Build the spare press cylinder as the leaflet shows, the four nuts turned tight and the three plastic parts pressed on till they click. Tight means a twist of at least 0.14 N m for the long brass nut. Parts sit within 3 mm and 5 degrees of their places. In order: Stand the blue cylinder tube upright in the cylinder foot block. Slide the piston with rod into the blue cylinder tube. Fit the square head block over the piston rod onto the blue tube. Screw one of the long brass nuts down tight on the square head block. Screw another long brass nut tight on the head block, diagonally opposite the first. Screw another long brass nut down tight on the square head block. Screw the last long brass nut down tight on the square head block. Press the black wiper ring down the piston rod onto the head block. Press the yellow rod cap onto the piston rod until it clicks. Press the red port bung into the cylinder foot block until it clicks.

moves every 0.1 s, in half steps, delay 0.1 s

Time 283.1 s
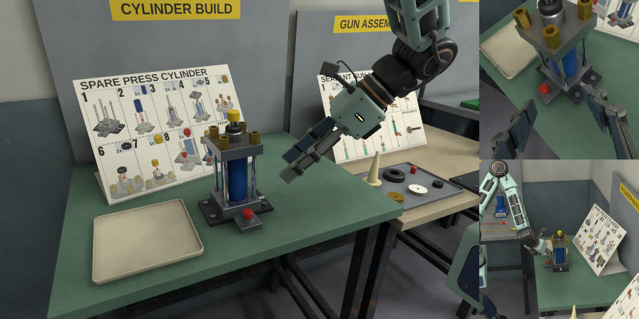C526 R525567382435575513519500598070e528455325

done
